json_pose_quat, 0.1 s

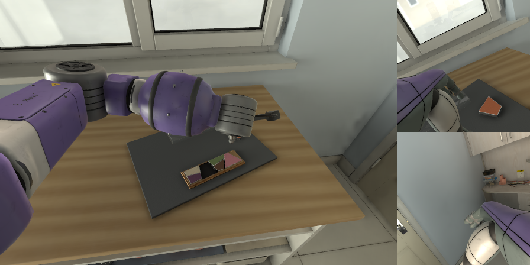R 353 -408 436, 74 -30 -60, -38 -92 0, 96, tips 15 -12 123, 21 106 124, 4 106 125, -13 107 122. L 584 227 79, 29 3 -96, -64 -74 -22, 44, tips 14 -6 124, 15 -87 126, 6 -43 74, -10 -40 66. Base. Head 35 42. Camera 182 48 453, 61 43 -67, 58 -82 0
{"right": {"position": [0.353, -0.408, 0.436], "rotation": [0.086, 0.878, -0.174, 0.438], "gripper": 0.096, "thumb": [0.015, -0.012, 0.123], "index": [0.021, 0.106, 0.124], "middle": [0.004, 0.106, 0.125], "ring": [-0.013, 0.107, 0.122]}, "left": {"position": [0.584, 0.227, 0.079], "rotation": [0.068, -0.923, 0.356, -0.129], "gripper": 0.044, "thumb": [0.014, -0.006, 0.124], "index": [0.015, -0.087, 0.126], "middle": [0.006, -0.043, 0.074], "ring": [-0.010, -0.040, 0.066]}, "base": [0.000, 0.000, 0.000], "head": [0.614, 0.735]}

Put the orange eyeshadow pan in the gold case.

{"left": {"position": [0.618, 0.223, 0.072], "rotation": [0.030, -0.977, 0.196, -0.073]}}
